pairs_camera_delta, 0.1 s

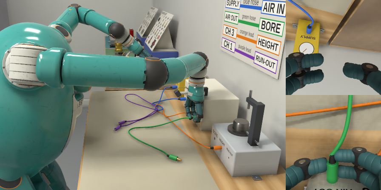R 197 98 1148, -1 93 36, -20 -35 91, 7, tips 0 -14 129, 12 8 130, -12 10 130. L 34 -168 1471, 65 53 54, -40 -35 84, 23, tips 0 20 129, 12 -20 131, -12 -19 130. Base. Camera 512, 2 -94 -34

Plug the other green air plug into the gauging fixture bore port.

R: position x=-2 y=-1 z=-1 rotation rx=+0.0 ry=-0.3 rz=+0.3 grip=-7 thumb thumb_x=+0 thumb_y=+17 thumb_z=-12 index index_x=+0 index_y=-15 index_z=-9 middle middle_x=+0 middle_y=-13 middle_z=-7 | L: position x=+1 y=+1 z=+0 rotation rx=+0.0 ry=+0.0 rz=+0.1 thumb thumb_x=+0 thumb_y=+1 thumb_z=+0 index index_x=+0 index_y=+0 index_z=+0 middle middle_x=+0 middle_y=+0 middle_z=+0
